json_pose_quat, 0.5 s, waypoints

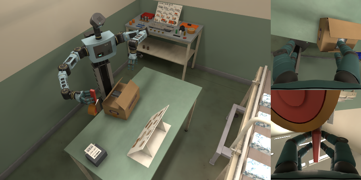R 717 -353 387, 71 70 -3, -70 71 6, 15, tips 18 -14 130, 19 17 130, -19 17 130, -19 -14 130. L 484 127 320, 9 -17 -98, 65 -74 19, 109, tips 19 63 131, 19 -63 131, -19 -63 131, -19 63 131. Base. Camera 1640 -493 1338, -61 33 -72, 53 85 -6
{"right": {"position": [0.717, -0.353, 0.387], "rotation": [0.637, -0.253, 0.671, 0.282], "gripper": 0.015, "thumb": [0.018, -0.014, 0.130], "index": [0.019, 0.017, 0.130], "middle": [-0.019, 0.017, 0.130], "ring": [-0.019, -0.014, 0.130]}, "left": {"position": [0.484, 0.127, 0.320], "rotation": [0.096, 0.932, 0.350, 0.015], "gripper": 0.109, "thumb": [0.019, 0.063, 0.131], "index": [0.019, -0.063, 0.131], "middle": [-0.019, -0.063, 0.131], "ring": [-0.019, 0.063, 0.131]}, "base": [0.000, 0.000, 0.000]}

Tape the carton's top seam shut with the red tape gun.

{"right": {"position": [0.752, -0.327, 0.357], "rotation": [0.689, -0.111, 0.653, 0.294], "gripper": 0.000, "thumb": [0.018, 0.014, 0.114], "index": [0.019, -0.027, 0.096], "middle": [-0.019, -0.028, 0.097], "ring": [-0.019, 0.028, 0.098]}, "left": {"position": [0.500, 0.089, 0.324], "rotation": [0.108, 0.829, 0.548, -0.011], "middle": [-0.019, -0.064, 0.131]}}
